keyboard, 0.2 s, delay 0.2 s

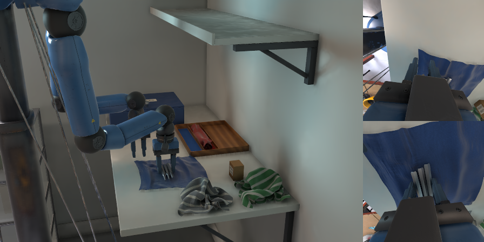R -67 691 1315, 0 100 0, 98 0 21, 44. L -182 663 1400, 0 100 0, 97 0 23, 30. Base. Camera 709, 0 35 94, 100 1 0

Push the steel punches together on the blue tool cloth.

R> a4 w2 x8
